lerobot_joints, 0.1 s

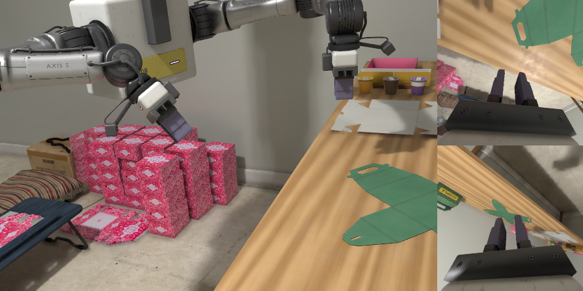R joints 110 72 -112 133 66 -55 4, 463 -273 977, 56 25 -79, -79 47 -41, 20. L joints 99 23 -100 77 100 -86 86, 613 113 972, 0 0 -100, 54 -84 0, 23. Torso joints 253. Base. Camera 1110 -820 1282, -65 66 -38, 73 67 -10
{"right_j1.pos": 109.8, "right_j2.pos": 72.0, "right_j3.pos": -111.9, "right_j4.pos": 133.4, "right_j5.pos": 66.4, "right_j6.pos": -54.9, "right_j7.pos": 4.0, "right_grip.pos": 21, "left_j1.pos": 99.3, "left_j2.pos": 23.2, "left_j3.pos": -100.0, "left_j4.pos": 77.2, "left_j5.pos": 99.8, "left_j6.pos": -85.9, "left_j7.pos": 85.7, "left_grip.pos": 24, "t1.pos": 253.1, "forward.pos": 0.0, "left.pos": 0.0, "turn_left.pos": 0.0}

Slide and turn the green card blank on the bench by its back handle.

{"right_j1.pos": 104.0, "right_j2.pos": 72.5, "right_j3.pos": -112.8, "right_j4.pos": 132.9, "right_j5.pos": 52.7, "right_j6.pos": -44.2, "right_j7.pos": -2.0, "right_grip.pos": 21, "left_j1.pos": 96.8, "left_j2.pos": 22.4, "left_j3.pos": -100.7, "left_j4.pos": 74.8, "left_j5.pos": 98.3, "left_j6.pos": -83.9, "left_j7.pos": 90.7, "left_grip.pos": 24, "t1.pos": 253.0, "forward.pos": 0.0, "left.pos": 0.0, "turn_left.pos": 0.0}
